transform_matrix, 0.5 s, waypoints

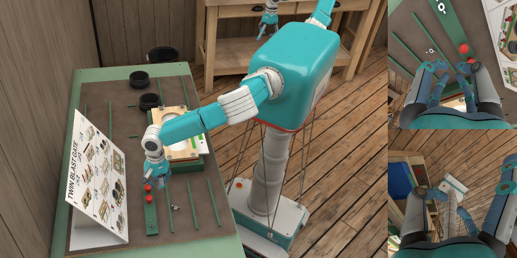R 288 -399 214, 0 0 -100, -99 11 0, 27, tips 0 -20 111, 96 0 108, 0 21 111, -95 0 110. L 194 675 128, -1 -1 -100, 55 84 -1, 21, tips 0 17 124, 18 0 123, 0 -17 124, -18 0 124. Base. Camera -357 1322 1135, 40 -63 -67, -84 -55 2
right matrix: -0.113 -0.994 -0.002 0.288 -0.994 0.113 0.003 -0.399 -0.003 0.002 -1.000 0.214; gripper: 0.027; thumb: 0.000 -0.020 0.111; index: 0.096 0.000 0.108; middle: 0.000 0.021 0.111; ring: -0.095 0.000 0.110
left matrix: -0.836 0.548 -0.009 0.194 0.548 0.836 -0.009 0.675 0.003 -0.012 -1.000 0.128; gripper: 0.021; thumb: 0.000 0.017 0.124; index: 0.018 0.000 0.123; middle: 0.000 -0.017 0.124; ring: -0.018 0.000 0.124
base: 0.000 0.000 0.000

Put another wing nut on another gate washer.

right matrix: -0.113 -0.994 -0.002 0.288 -0.994 0.113 0.003 -0.399 -0.003 0.003 -1.000 0.213; thumb: 0.000 -0.021 0.111; index: 0.096 0.000 0.109; middle: 0.000 0.020 0.111; ring: -0.097 0.000 0.108
left matrix: -1.000 0.026 -0.013 0.153 0.026 1.000 -0.003 0.767 0.013 -0.004 -1.000 0.094
